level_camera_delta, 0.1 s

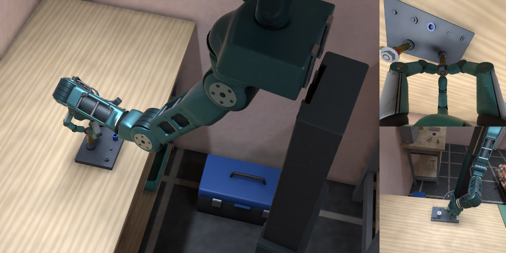R -233 1341 1137, 1 100 -1, -40 0 -92, 21, tips 0 -19 135, 16 9 135, -16 9 135. Base. Camera 1432, 4 75 66, 100 -5 0

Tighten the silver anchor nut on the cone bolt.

R501501500500441501501t500501500i500500500m500500500 B500500500
